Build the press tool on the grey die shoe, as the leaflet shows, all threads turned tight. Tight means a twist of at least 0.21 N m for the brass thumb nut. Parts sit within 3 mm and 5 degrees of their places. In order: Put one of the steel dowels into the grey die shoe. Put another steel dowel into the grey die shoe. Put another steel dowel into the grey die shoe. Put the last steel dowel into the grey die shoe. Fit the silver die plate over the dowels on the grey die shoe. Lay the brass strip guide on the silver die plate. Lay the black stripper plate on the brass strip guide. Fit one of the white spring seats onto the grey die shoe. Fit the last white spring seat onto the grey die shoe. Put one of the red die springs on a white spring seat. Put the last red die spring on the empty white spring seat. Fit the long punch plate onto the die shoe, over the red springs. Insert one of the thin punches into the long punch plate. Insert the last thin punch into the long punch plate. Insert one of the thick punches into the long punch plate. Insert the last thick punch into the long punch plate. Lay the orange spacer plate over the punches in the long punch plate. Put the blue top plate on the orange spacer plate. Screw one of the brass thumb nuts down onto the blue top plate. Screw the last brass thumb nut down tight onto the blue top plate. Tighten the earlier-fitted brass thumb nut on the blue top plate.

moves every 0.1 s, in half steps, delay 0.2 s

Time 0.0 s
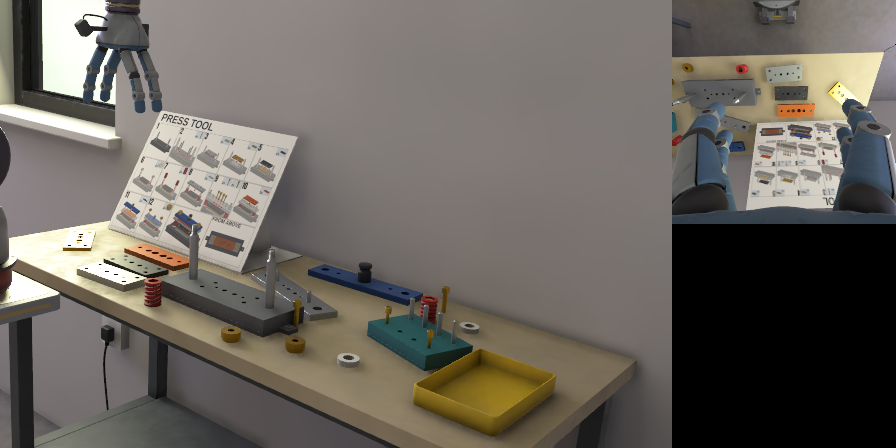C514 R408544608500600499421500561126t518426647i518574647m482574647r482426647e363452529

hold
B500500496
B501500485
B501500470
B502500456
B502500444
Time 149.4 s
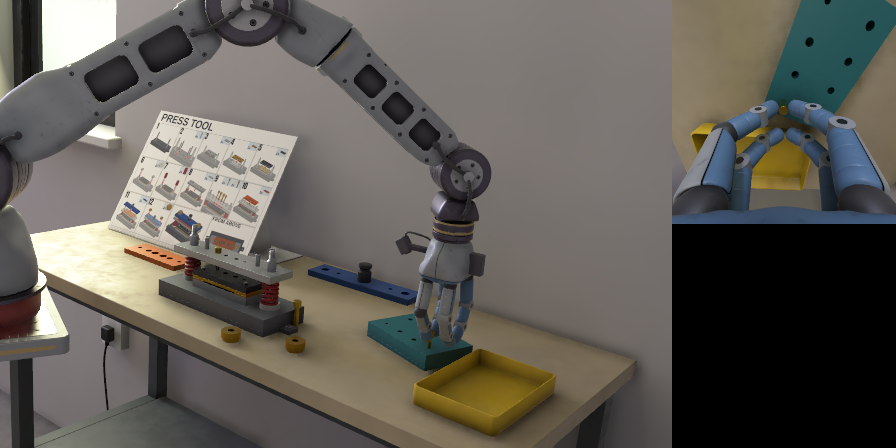C514 R551615535500600500553500585010t519487647i518513647m482508647r482494647e472498524

Rt500507498i500491497m500493496r500507496
Rt500507498i500491497m500493496
Ri500491497
Rm500493497
hold
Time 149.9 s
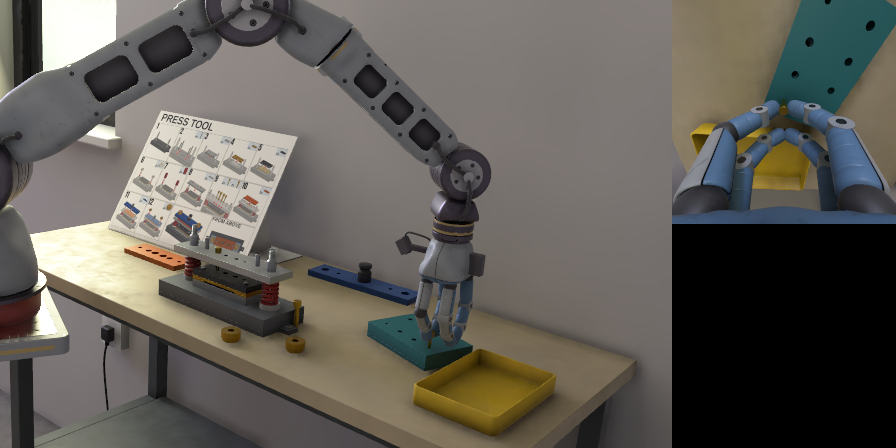C514 R550615535500600500553500585006t519489647i518511647m482507646r482495646e472498524

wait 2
R500498500
R500484500
R500470500500498500500
R495460503500492500500
R484458509500484502500
R461450521500466500500
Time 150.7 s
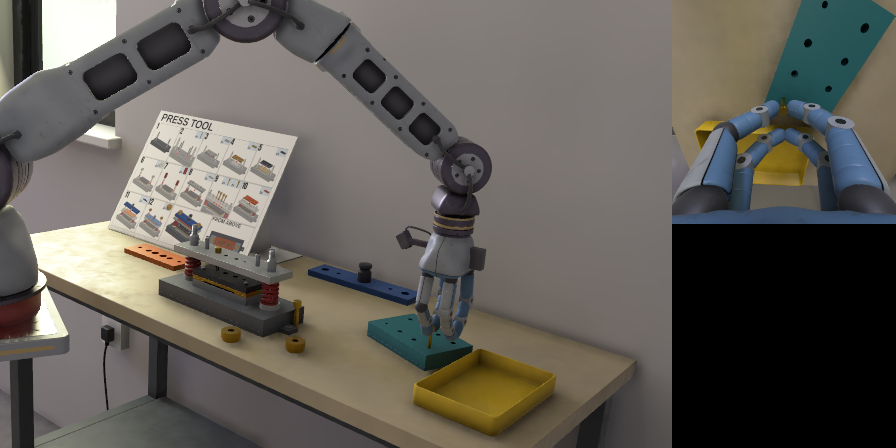C514 R550611535500600500552500586006t519489647i518511647m482507646r482495646e470495524

R440446533500450500500
R425444540500440500500
R420450543500436502500
R417452547500436500500
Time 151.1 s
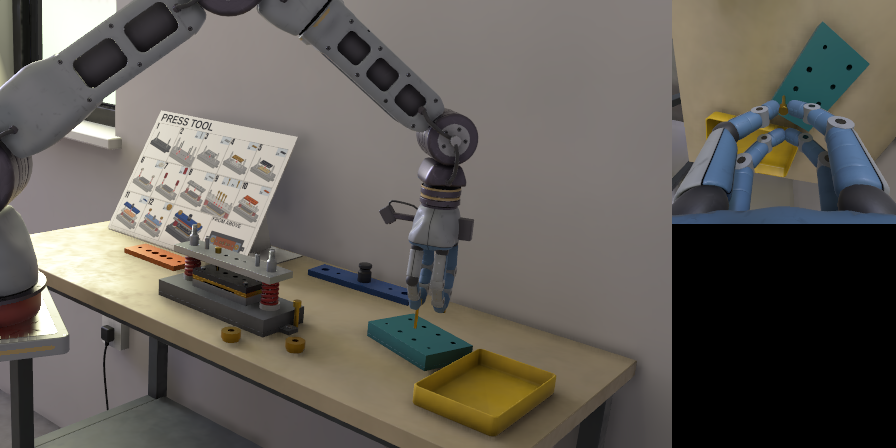C514 R541600540500600500526500596006t519489647i518511647m482507646r482495646e460484526

R415454546500438500500
R413456546500438502500
R413460548500436502500
R413464548500436502500
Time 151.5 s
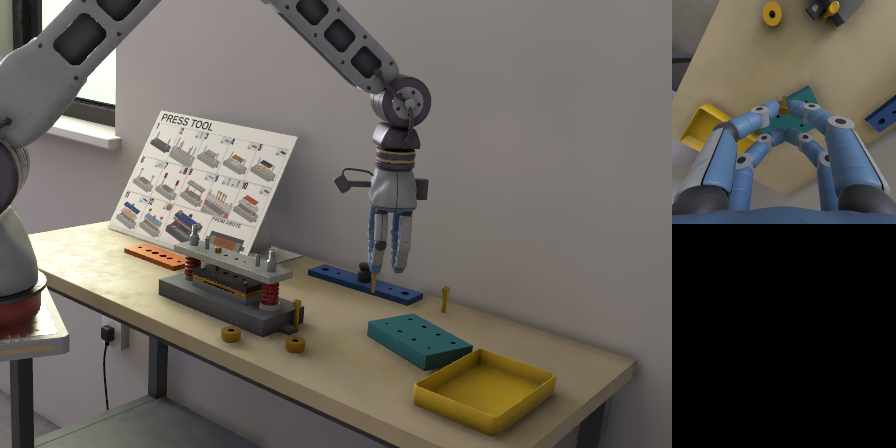C514 R524590549501600500480500598006t519489647i518511647m482507646r482495646e445472529

R411466547500436502500
R413470548500436502500
R411472549500438500500
R411478549500438502500
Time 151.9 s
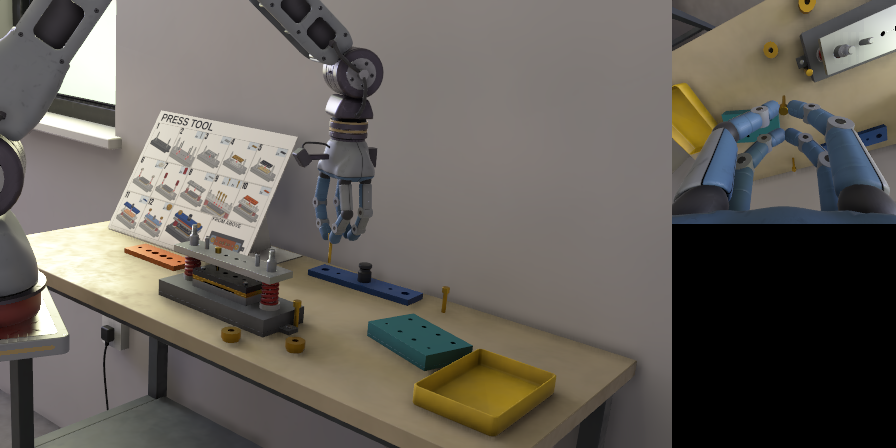C514 R503581561500600500433500574006t519489647i518511647m482507646r482495646e430464531

R408484551500436502500
R408496551500436502500
R409508549502438502500
R422532541502440502500
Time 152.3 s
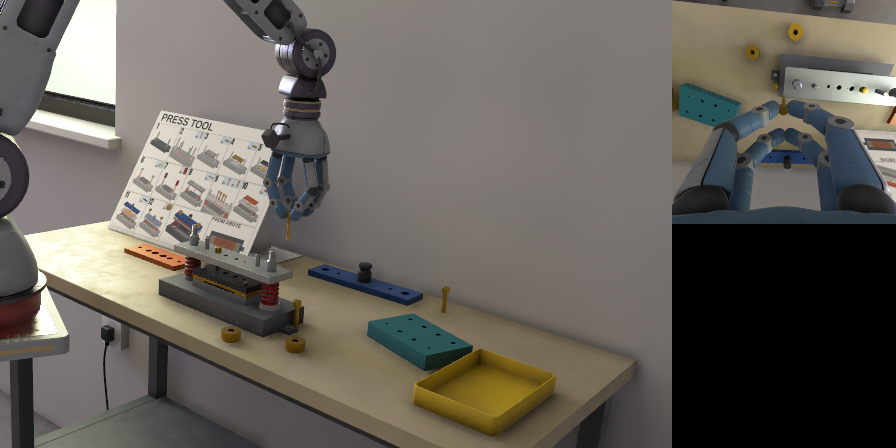C514 R486578570500600499409501542006t519489647i518511647m482507646r482495646e417459532

R438552534500444500500
R463554521500460500500
R486540509500476502500
R498526500502488502500
